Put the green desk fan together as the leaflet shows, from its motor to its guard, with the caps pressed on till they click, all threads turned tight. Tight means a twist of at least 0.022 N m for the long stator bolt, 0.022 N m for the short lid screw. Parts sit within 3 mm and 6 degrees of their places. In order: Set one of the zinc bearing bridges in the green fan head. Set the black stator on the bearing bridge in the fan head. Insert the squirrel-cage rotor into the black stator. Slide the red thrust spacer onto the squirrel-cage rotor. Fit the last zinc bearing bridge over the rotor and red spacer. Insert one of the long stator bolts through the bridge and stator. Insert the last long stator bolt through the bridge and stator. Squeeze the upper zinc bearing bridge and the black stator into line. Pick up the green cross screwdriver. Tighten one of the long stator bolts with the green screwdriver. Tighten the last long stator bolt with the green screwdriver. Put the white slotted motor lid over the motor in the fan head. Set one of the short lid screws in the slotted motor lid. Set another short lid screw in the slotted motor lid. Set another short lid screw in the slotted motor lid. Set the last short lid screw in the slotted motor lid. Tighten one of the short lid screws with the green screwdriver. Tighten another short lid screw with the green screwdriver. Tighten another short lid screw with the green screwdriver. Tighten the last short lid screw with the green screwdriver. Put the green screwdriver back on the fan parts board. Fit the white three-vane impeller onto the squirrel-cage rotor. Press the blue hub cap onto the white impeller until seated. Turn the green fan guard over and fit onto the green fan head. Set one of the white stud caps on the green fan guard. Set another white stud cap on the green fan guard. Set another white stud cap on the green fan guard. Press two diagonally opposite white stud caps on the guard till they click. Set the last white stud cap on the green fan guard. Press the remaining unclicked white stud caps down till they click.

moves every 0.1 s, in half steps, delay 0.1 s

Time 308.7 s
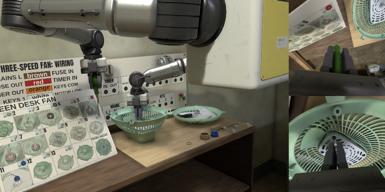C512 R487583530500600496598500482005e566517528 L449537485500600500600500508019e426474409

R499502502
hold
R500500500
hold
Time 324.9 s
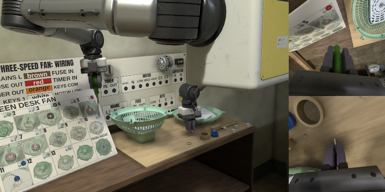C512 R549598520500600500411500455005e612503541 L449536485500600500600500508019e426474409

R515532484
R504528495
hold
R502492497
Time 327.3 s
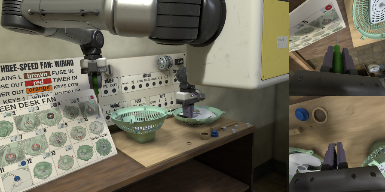C512 R540575514500600500417500444005e606491542 L449537485500600500600500508019e426474409

R412438486
R402458486
R394482485
R392502486
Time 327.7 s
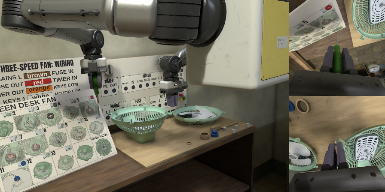C512 R520565511500600500417500444005e589487541 L449537485500600500600500508019e426474409

R393524484
R397542485
R406560487
R417568488
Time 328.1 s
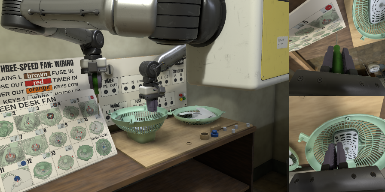C512 R498573508501600500417500444005e568494535 L449537485500600500600500508019e426474409

R436562490
R454548494e452532470
R473530499e474514482
R487514500
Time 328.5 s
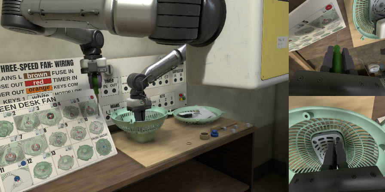C512 R488583506500600500417500444005e558501528 L449537485500600500600500508019e426474409

hold
hold
hold
hold
R502506501500504500500
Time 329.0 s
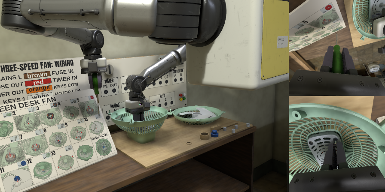C512 R487584506500600500417500444005e558502528 L449537485500600500600500508019e426474409

R502512501500510500500
R503518502500516500500
R503518502500516500500
R502514501500512500500
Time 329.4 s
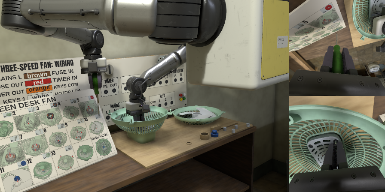C512 R488587506500600500412500452005e558504528 L449537485500600500600500508019e426474409

hold
R500502500
hold
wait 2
R500500500500500500510
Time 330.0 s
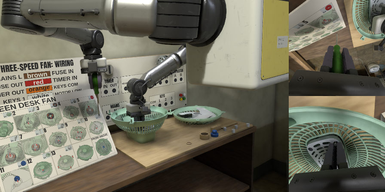C512 R488588506500600500411500454005e558504527 L449537485500600500600500508019e426474409

R500500500500500500507
hold
hold
hold
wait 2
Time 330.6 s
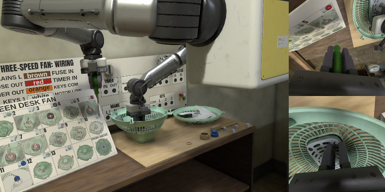C512 R488588506500600500411500454012e558504527 L449537485500600500600500508019e426474409

hold
R500484500
R500470500
R499458502
R499460502
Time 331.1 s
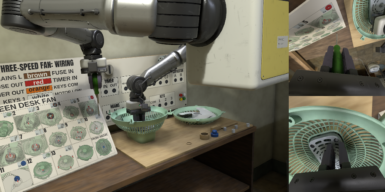C512 R488583506500600500411500454012e558501529 L449537485500600500600500508019e426474409

R500472500
R500486500
hold
R500500500
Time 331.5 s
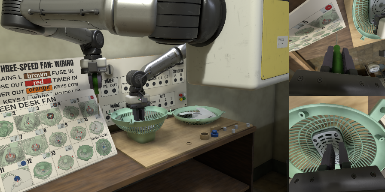C512 R488579506500600500411500454012e559499529 L449537485500600500600500508019e426474409

hold
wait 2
R503520512500534500500
R506536525500564500500
R507540526500560500500
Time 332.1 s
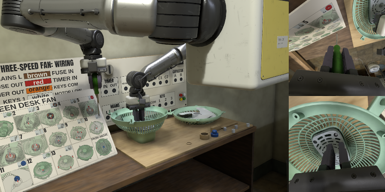C512 R489582509500600500403500475012e560502529 L449537485500600500600500508019e426474409

R505530517500538500500
R502522507500518500500
R499518502
hold
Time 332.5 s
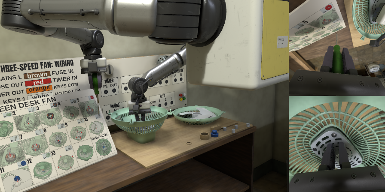C512 R489588511500600500400500492012e560505529 L449537485500600500600500508019e426474409

R500504500
hold
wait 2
R500500503
R501500506
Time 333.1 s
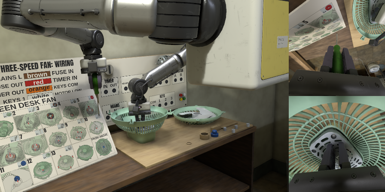C512 R489588511500600500400500492012e560505528 L449537485500600500600500508019e426474409

hold
R500500503
hold
hold
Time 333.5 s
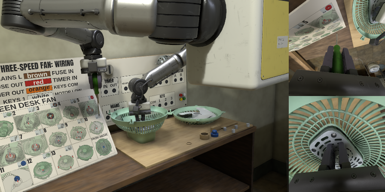C512 R489588512500600500400500492013e560505529 L449537485500600500600500508019e426474409

R498492499500492500500
R498484493500478500500
R494486485500450500500
R492496478500424500500
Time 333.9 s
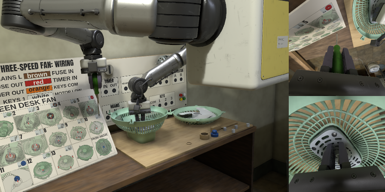C512 R489586511500600500402500481012e560504529 L449537485500600500600500508019e426474409

R491500475500412500500
R491498475500412500500
R492500481500428500500
R493502487500448500500
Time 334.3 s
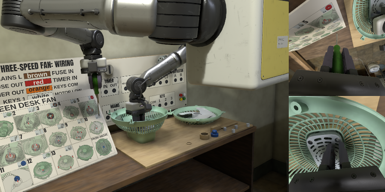C512 R487586506500600500431500428012e557503527 L449537485500600500600500508019e426474409

R496502492500472500500
R500502497
R500502500500498500500
hold
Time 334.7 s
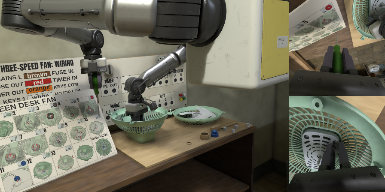C512 R486586505500600500445500417012e556504527 L449537485500600500600500508019e426474409

hold
hold
R500504500
R500510500
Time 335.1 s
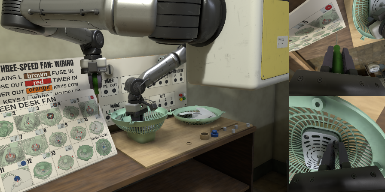C512 R486587505500600500445500417012e556504526 L449537485500600500600500508019e426474409

hold
R500504500
R500500503
hold
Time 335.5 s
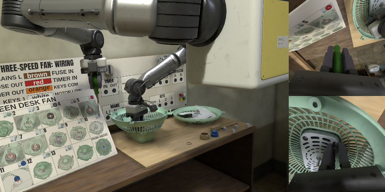C512 R486588505500600500445500417012e556505526 L449537485500600500600500508019e426474409

R503500502
R503500502
R502500504
hold
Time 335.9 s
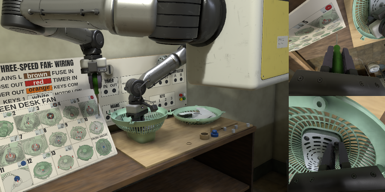C512 R487588505500600500445500417012e556504527 L449537485500600500600500508019e426474409

R500500503
hold
hold
hold
R500486500
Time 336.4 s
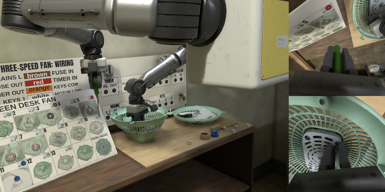C512 R487588506500600500445500417012e557504527 L449537485500600500600500508019e426474409

R500470500e502474507
R500458500
R500458500
R500472500
